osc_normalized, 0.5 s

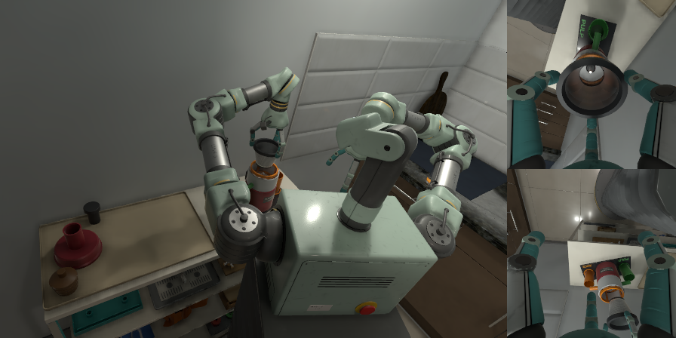R 340 -162 1147, 0 0 -100, 0 100 0, 142, tips 0 -82 147, 71 41 147, -71 41 147. L 527 68 1117, 0 1 -100, 10 100 1, 102, tips 0 60 147, 51 -29 147, -51 -28 147. Base. Camera -342 305 1672, 78 -18 -60, -10 -98 17

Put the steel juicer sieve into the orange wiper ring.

[0.000, 0.001, 0.000, 0.000, 0.000, 0.000, -1.00, 0.000, 0.000, 0.000, 0.000, 0.000, 0.000, 0.000, 0.000, 0.000, 0.016, -0.014, -0.060, -0.006, -0.002, -0.001, -0.23, 0.000, 0.000, 0.000, 0.000, 0.000, 0.000, 0.000, 0.000, 0.000, 0.000, 0.000, 0.000]
